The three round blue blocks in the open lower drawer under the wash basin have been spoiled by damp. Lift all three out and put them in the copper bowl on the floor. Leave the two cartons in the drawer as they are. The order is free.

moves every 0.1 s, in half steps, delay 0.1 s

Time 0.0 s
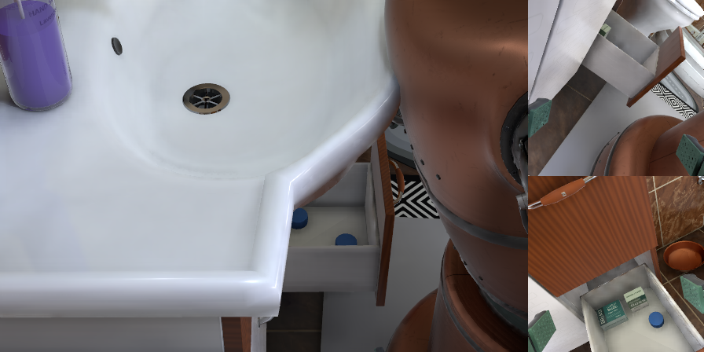C545 R535748542418556513522510597138e662675502 L519780430505551586594468514138e603728366

hold
L509490505504500500500
L524476511512500502500
L535456519522500505500
L536436525532498509500
L534420526538498510500
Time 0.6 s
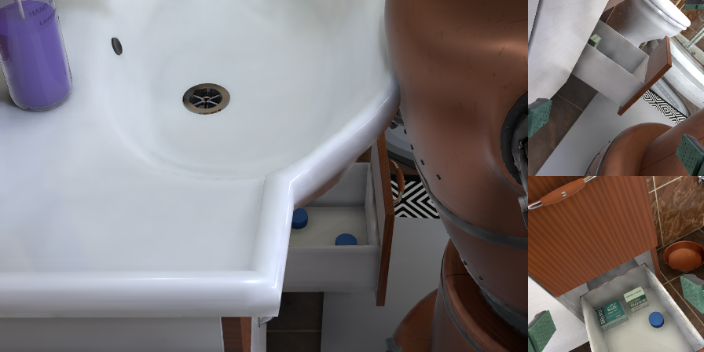C545 R535748542418556513522510597138e662675502 L523774433504543590595469511138e607727366

L533414523541498509500
L531410518541500509500e534486517
L531408510543500510500e531488518
L529406502543500510500e529488514
L528406495543498508500e526488510
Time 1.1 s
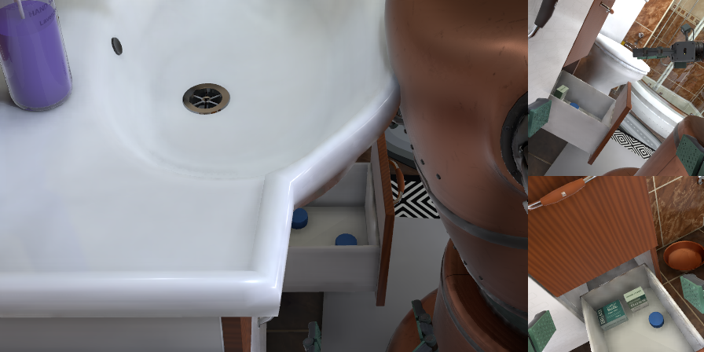C545 R535748542418556513522510597138e662675502 L531754437500513599597475503138e617723370

L527406488543500508500e522488510
L524408481543500508500e518490508
L522408473543500510500e515492506
L523410467543500510500e513494505
L521410459543498510500e511494504
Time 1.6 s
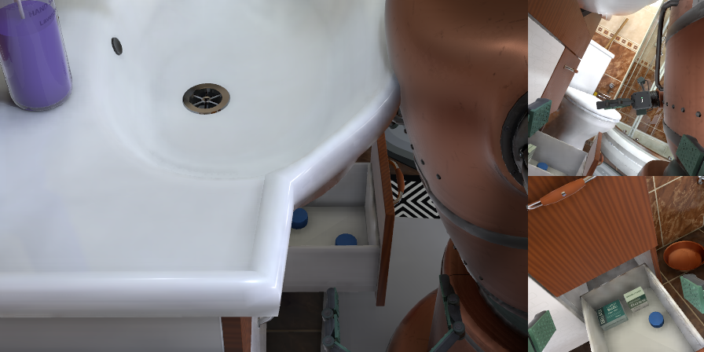C545 R535748542418556513522510597138e662675502 L537732433499480598598482497138e623720372

L519412453543498508500e510494503
L519414446543500508500e506496501
L517418441544500511500
L514424430543500510500
L509438411544498506500
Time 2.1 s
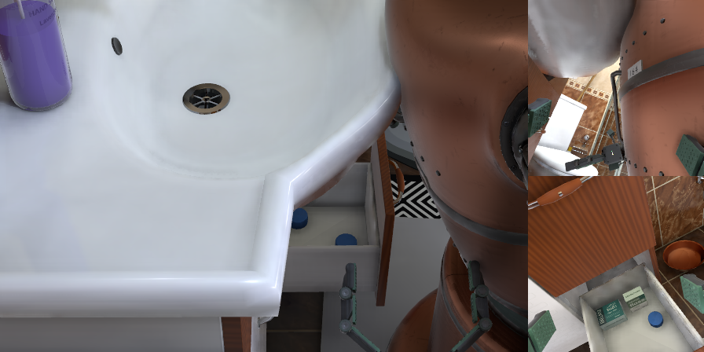C545 R536748543418556513522511597138e663675502 L541712425502452587599491493138e625718372

L499500493502500501500
hold
hold
hold
hold
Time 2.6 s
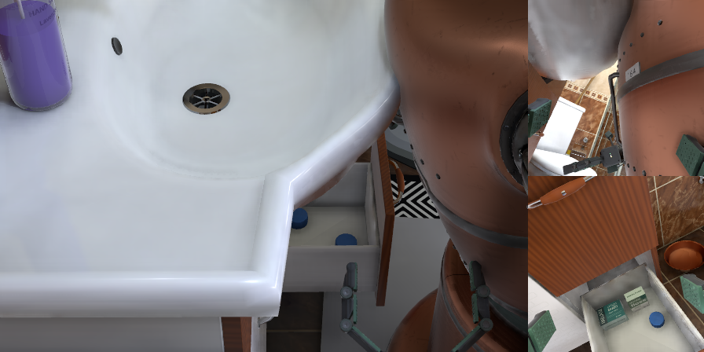C545 R535748542418556512522510597138e662675502 L541712424503451587599492492138e625718373

L500500504500500500500
L500500512
L501500519
L500500516
L500500509
hold
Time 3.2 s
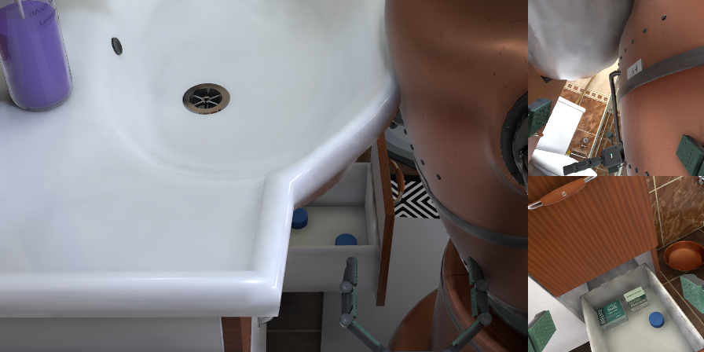C545 R535748542418556513522510597138e662675502 L542712427502450587599492492138e625718374

hold
hold
L493500505504500500483
L486498508512500500463
L479490504521498500500
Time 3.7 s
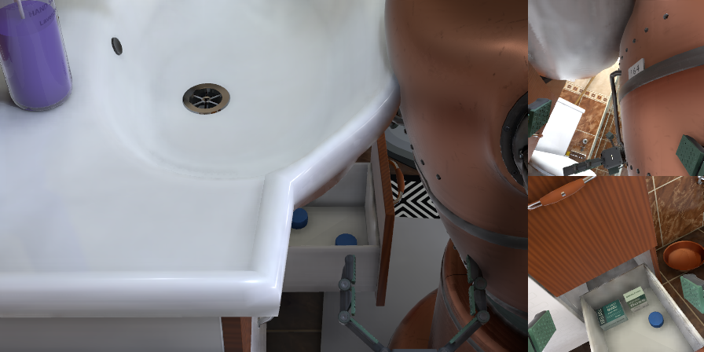C545 R535748542418556513522510597138e662675502 L541712428503449586599492492137e625719374

L475478495527498501460
L476470486534498501460
L477468480536498502460
L481468473536496502461e481516530
L485468469534496501500
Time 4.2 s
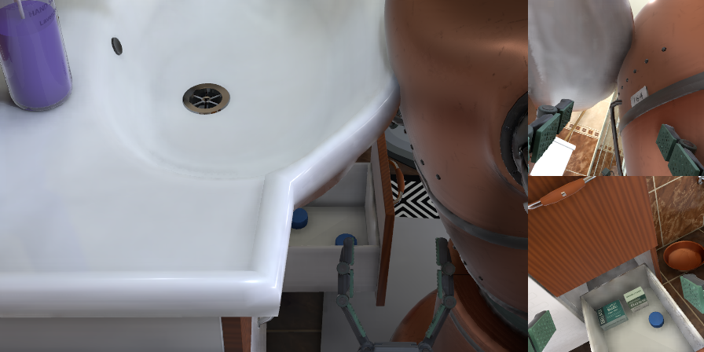C545 R535748542418556513522510597138e662675502 L535706426502430571600494492096e619723379

L490472469528498499500
L495480472521500500500
L496488482513500501500
hold
hold
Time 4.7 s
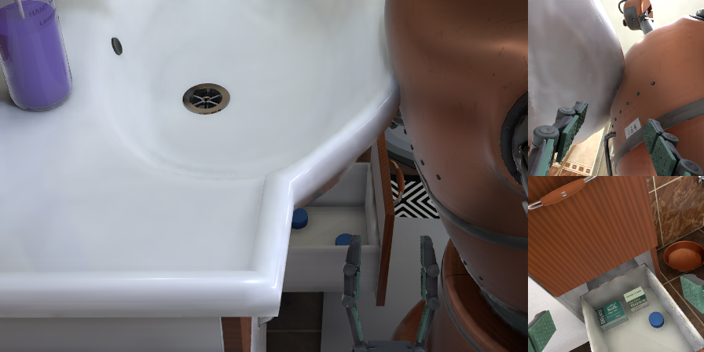C545 R535748542418556513522510597138e662675502 L533701419501418558600496492071e616725382

hold
hold
Re505494516 Le496494441
R500504500e507492533 L500504500e488490390
R500506500e509490542 L500506500e477486368
R500506500e505490540 L500508500e472486390
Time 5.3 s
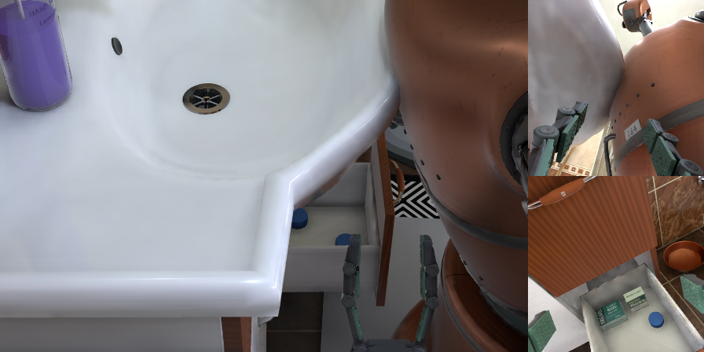C545 R535748542418556513522510597138e663674505 L533701420501418557600496492071e615725373

R500504500e506490535 Le472486411
Re503492531 Le477488439
hold
hold
hold
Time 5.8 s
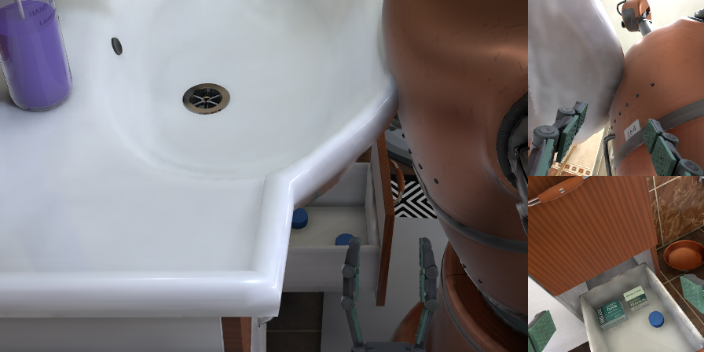C545 R535749542418556513522510597138e664673513 L533702420501418557600496492071e609722355

hold
hold
R502502501e504494514 L500502500
R502504501e500496516 L500506500
R500508500e499500513 L500508500
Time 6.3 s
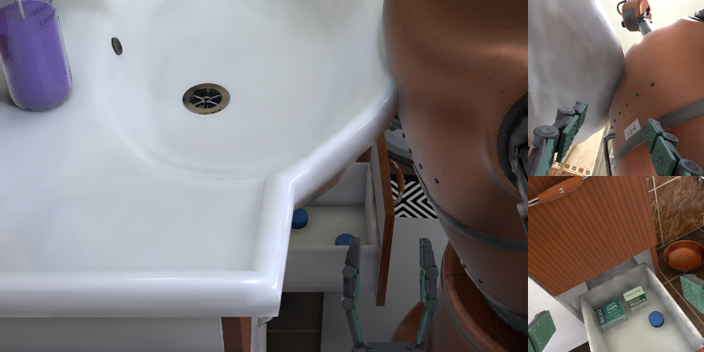C545 R535749542418556513522510597138e664672514 L533703420501418557600496492071e609722355

R500508500e497504496 L500508500
R500506500e496506491
R500504500e499504490 L502504501
hold
hold
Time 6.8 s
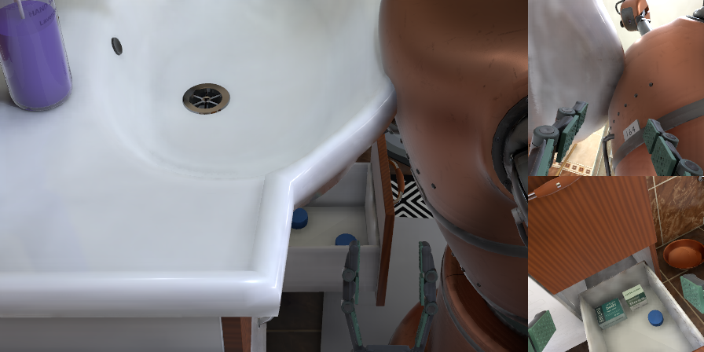C545 R535750542418556513522510597138e664673514 L533704420501418557600496492071e609723355

L500500500
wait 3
R500502500 L500502500
R500506500 L500504500
R500508500e496506486 L500508500e497506496
R500508500e495508484 L500508500
R501506498e497504485 L500506500
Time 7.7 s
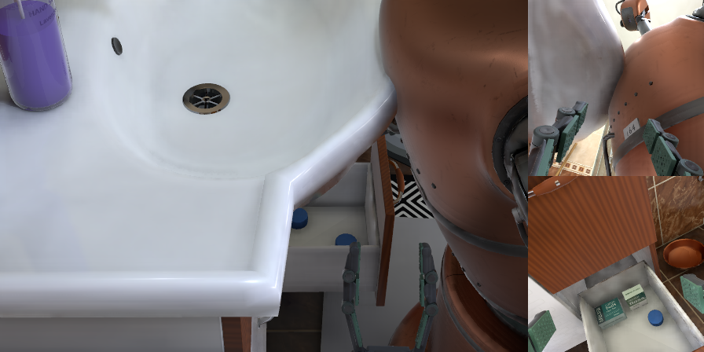C545 R535751542418556513522510597138e663674513 L533705420501418557600496492071e609724355

R500502500e498504487 L500502500
hold
hold
hold
hold
R500502500 L500502500
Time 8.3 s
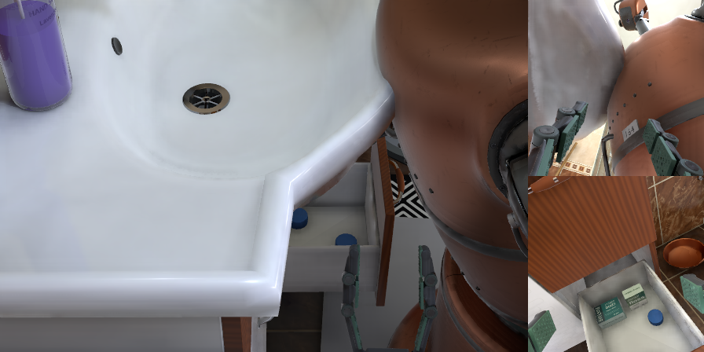C545 R535752542418556513522510597138e663675511 L533706420501418557600496492071e609725354

R500504500 L500504500
R500506500e496506486 L500506500e501504498
R502508501 L500506500e501506498
R502508501 L500506500e499506497
R500504500 L500504500e501504498
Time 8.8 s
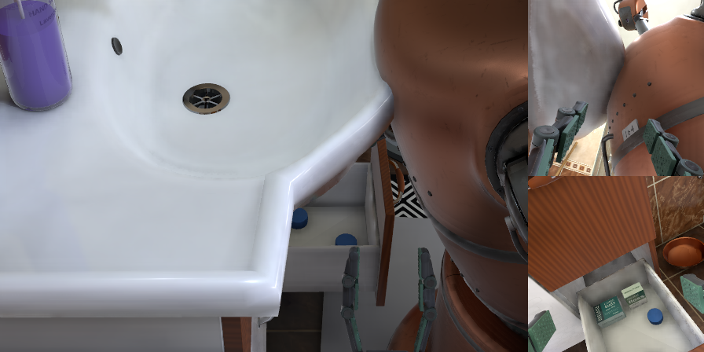C545 R535754542418556513522510597138e662676508 L533707420501418557600496492071e609725354

hold
L500502500
hold
hold
hold
R500502500
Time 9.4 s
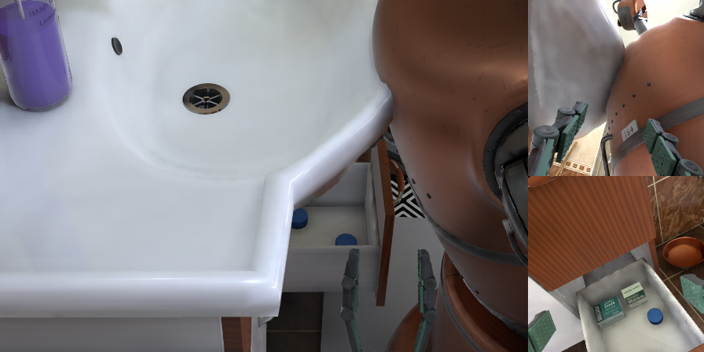C545 R535754542418556513522510597138e662677507 L533708420501418557600496492071e609726354

R500504500 L500502500
R500506500 L500506500
R500506500e497506489 L500508500e501506498
R500506500e495506488 L502508501e501508498
R500506500e497504489 L500506500
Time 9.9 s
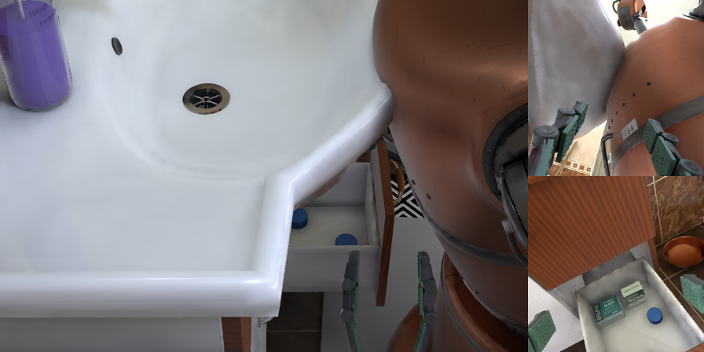C545 R535755542418556513522510597138e661677506 L533709420501418557600496492071e608726354

Re496504491
hold
hold
hold
hold
R500502500 L500502500
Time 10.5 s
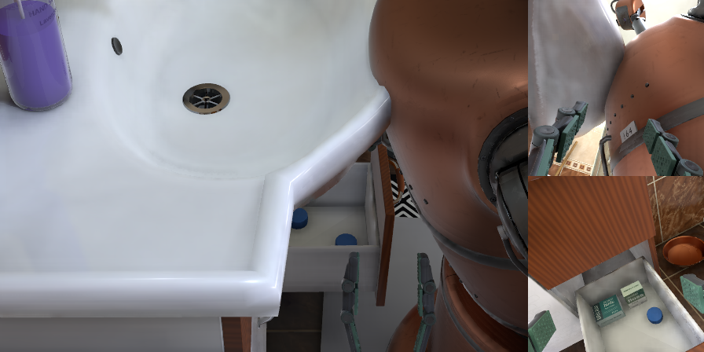C545 R535756542418556513522510597138e661678504 L533709420501418557600496492071e609728354

R500504500 L500504500
R500506500 L500506500
R500508500e496506491 L500506500e499504497
R500508500e495506488 L502508501e499506497
R500506500e495506488 Le501506498
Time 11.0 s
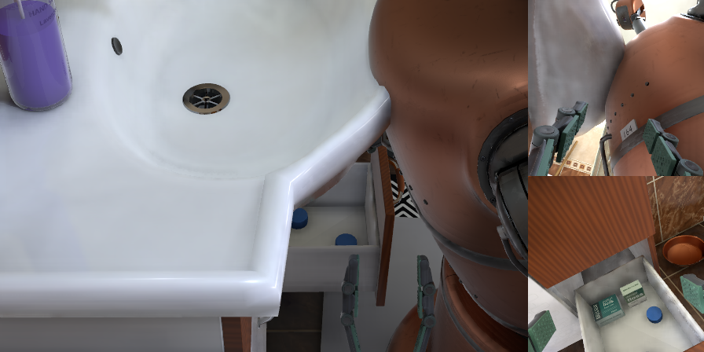C545 R535757542418556513522510597138e660679503 L533710420501418557600496492071e608728354

R500502500e496504491 L500504500
L500502500
R500502500
hold
hold
hold
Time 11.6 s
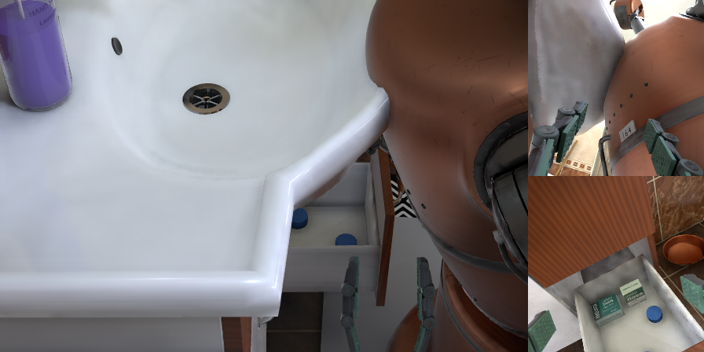C545 R535758542418556513522510597138e659680501 L533711420501418557600496492071e608729354

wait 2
R500502500 L500502500
R500506500e497504494 L500506500e499504497
R500508500e494506490 L500508500e499506497
R500508500e494506490 L500508500e499508497
R500506500e494506490 L500506500e501506498
R500506500e496506491 L500506500
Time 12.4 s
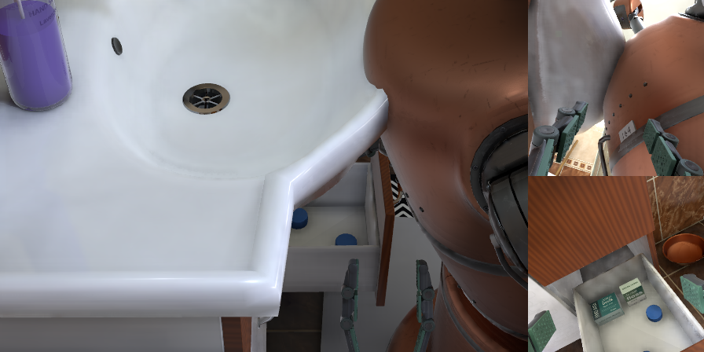C545 R535759542418556513522510597138e658681500 L533713420501418557600496492071e608730353

R500504500 L500504500
hold
hold
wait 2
R500502500 L500502500
R500504500e497502496 L500504500e501504498
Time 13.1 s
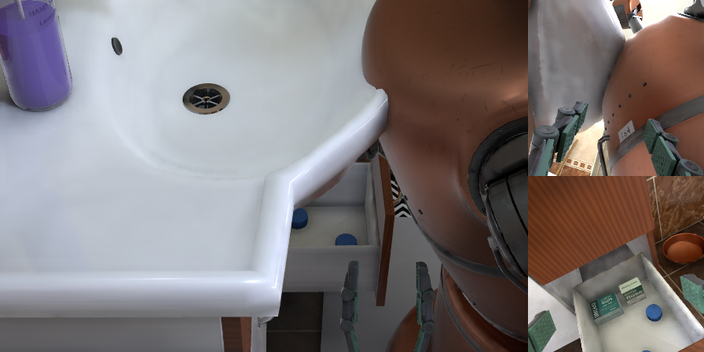C545 R535760542418556513522510597138e658682499 L533714420501418557600496492071e608731353

R500506500e495504493 L500506500e499506497
R500508500e494506490 L500508500e499506497
R500508500e494506490 L500508500e499506497
R500508500e494508490 L502508501
R500506500e495506493 L500508500
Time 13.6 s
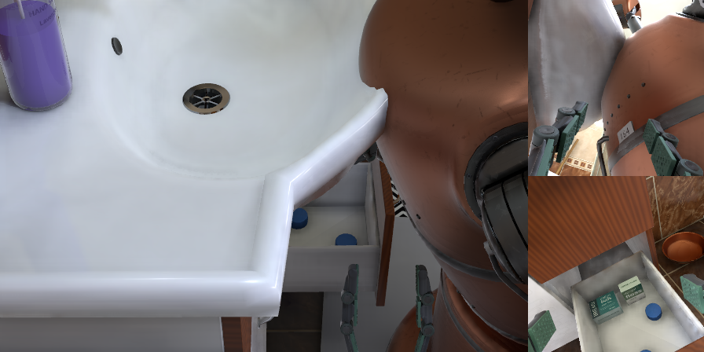C545 R535762542418556513522510597138e657683497 L533715420501418557600496492071e608732353

R500504500e497504494
Re498502499
hold
R500498500
hold
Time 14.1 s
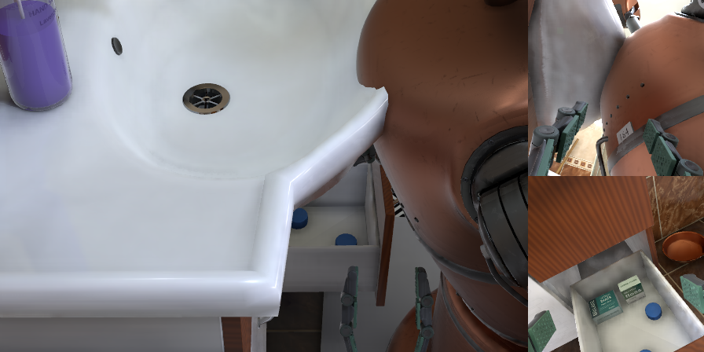C545 R535763542418556513522510597138e656684496 L533716420501418557600496492071e607733353

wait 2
R500502500 L500502500
R500506500 L500504500
R500508500e494508490 L500508500e500506500
R500508500e493508487 L500508500e499508497
R500508500e492506489 L500508500e499508497
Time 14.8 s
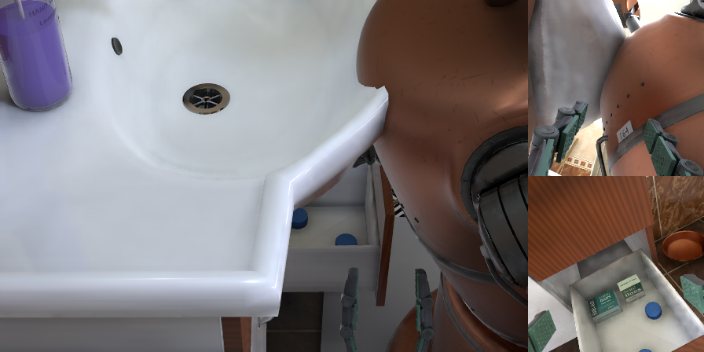C545 R535763542418556513522510597138e656685496 L533717420501418557600496492071e607733353

R500506500e495506493 L500506500e499506497
R500506500e495506493 L502506501
R500504500
hold
hold
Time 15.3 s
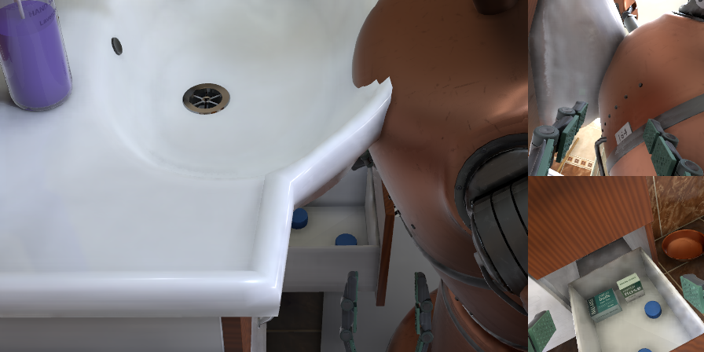C545 R535765542418556513522510597138e654686494 L533719420501418557600496492071e607735353

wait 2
L500502500
R500502500
R500506500 L500506500
R500508500e495506493 L500506500e499506497
R500508500e493506492 L500508500e499508497
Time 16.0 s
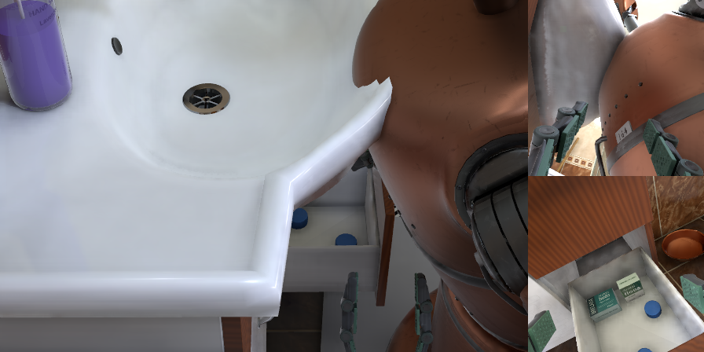C545 R535766542418556513522510597138e654686493 L533719420501418557600496492071e607735353

R500508500e494506490 L500508500e499508497
R500506500e493506492 L500508500e499506497
R502506501e495506493
Re496504495 L500504500
R500502500
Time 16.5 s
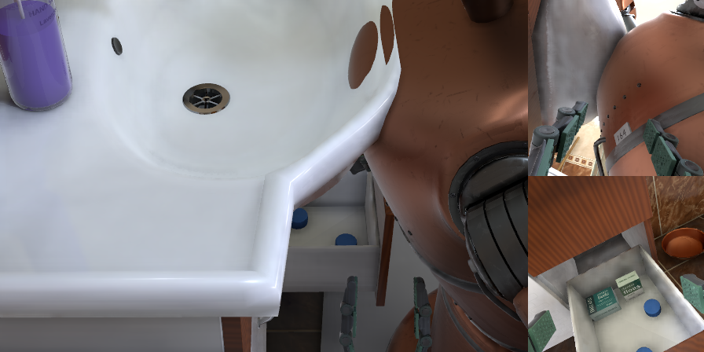C545 R535768542418556513522510597138e653688491 L533721420501418557600496492071e607736352

hold
hold
hold
R486508508493500501460
R471514516485500498460
R460520523479500497460
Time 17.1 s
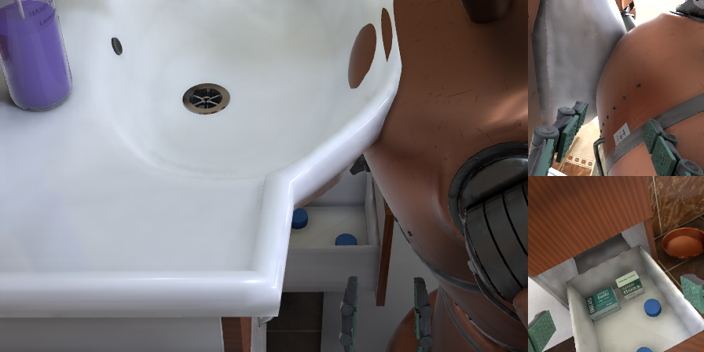C545 R535768542418556512522511597138e653689493 L533721420501418557600496492071e607736352

R458520522477500496460 L500500500
R463518521478502495460
R467516518479502493460
R472518514480502491460e442454731
R474522510481502489467e421456710
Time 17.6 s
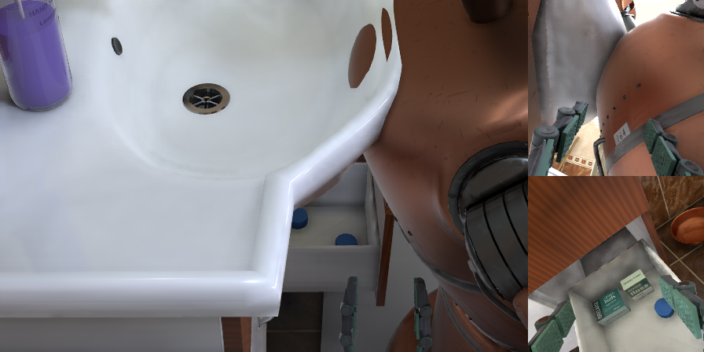C545 R525773547420560502523528593097e653689538 L533721420501418557600496492071e606736352

R476526510481504485500
R479536509479508479500
R479548509479512472500
R481556505482516467500
R484558505486520464500
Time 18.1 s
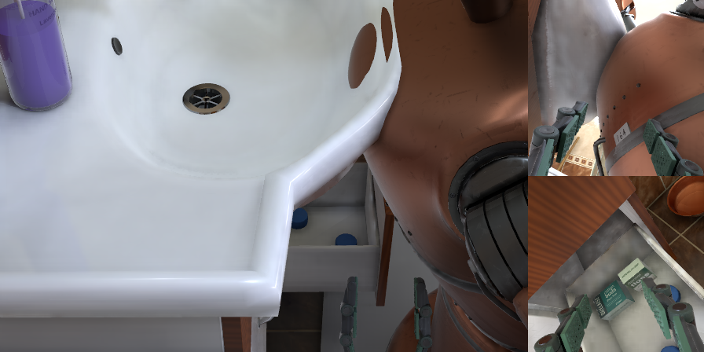C545 R519780549429570494532540586064e630681581 L533721420501418557600496492071e606736352

R486558501490522465500
R488556500493524464500
R488556498497524464500
R488556498499526465500
R487556499503526465500
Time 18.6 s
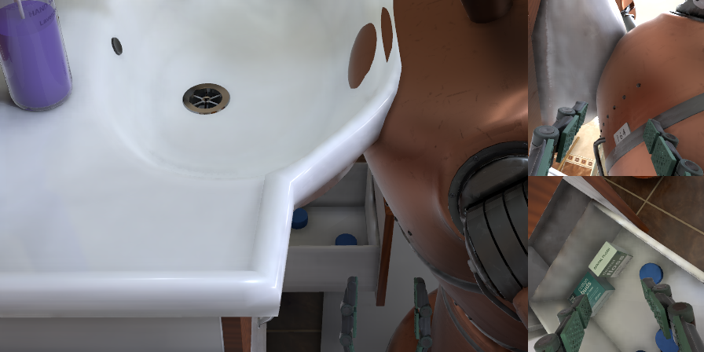C545 R515794550450586498557535574064e599684600 L533721420501418557600496492071e607736352

R487556502505528466500
R489558508511528467500
R490558513512526470500
R489550516515522474500
R491540516512518479500
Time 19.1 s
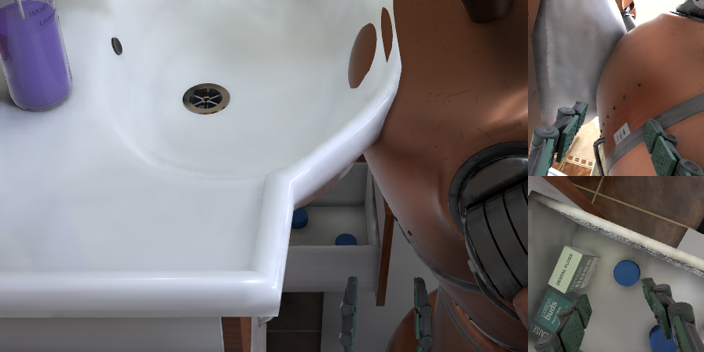C545 R513808551475596512579513560064e582701600 L533721420501418557600496492071e606736352

R495522509508512486500
hold
hold
R500500500
hold
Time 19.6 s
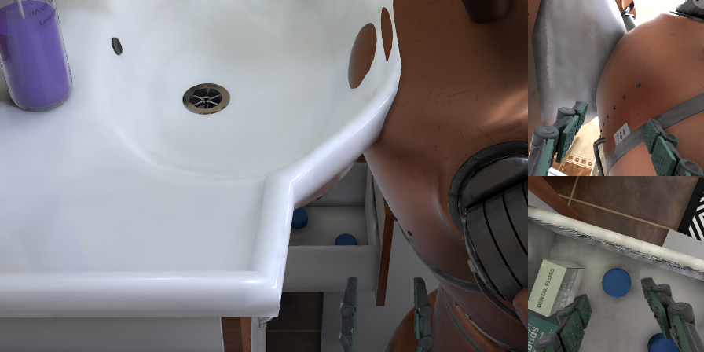C545 R512813553486597519584502553064e576709598 L533721420501418557600496492071e607736352

R500504500
R499522502
R495544504502500501500
R493560508
R492560510
R497548510500500500500
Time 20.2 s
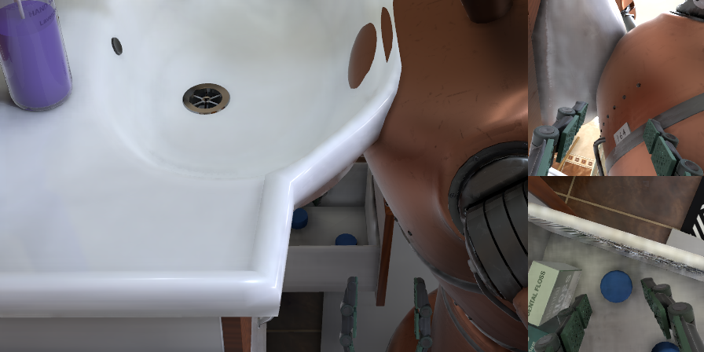C545 R511820554486597520585502553064e575713595 L533721420501418557600496492071e606736352

R498534508500500500470e503520486
R497518505
R499510502
hold
hold
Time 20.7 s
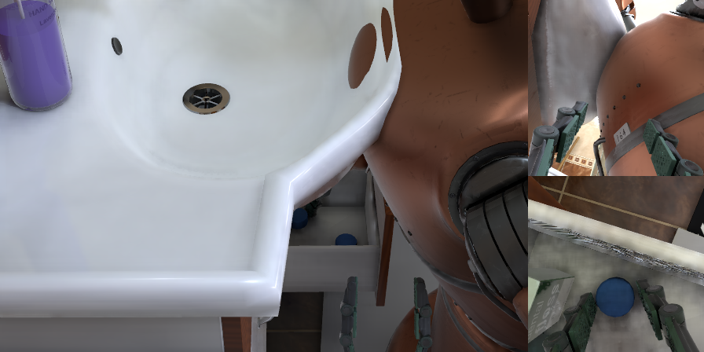C545 R510828556486597520584501553048e576717592 L533721420501418557600496492071e606736352

R500496500
R501490498
R499476497
R501464494
R500452491500498500500
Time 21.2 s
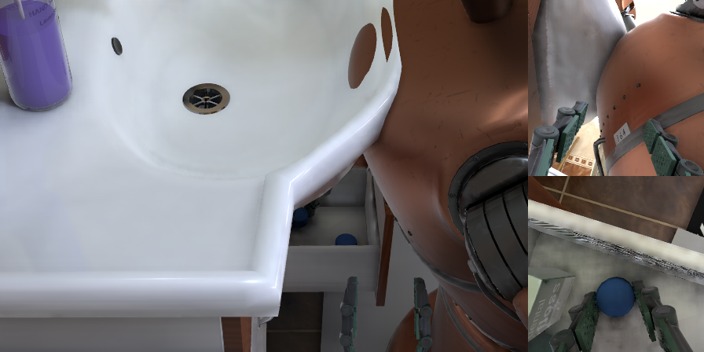C545 R510826555486597520584502554043e576716593 L533721420501418557600496492071e606736352

R500452491502496501500
R500466496
hold
hold
hold
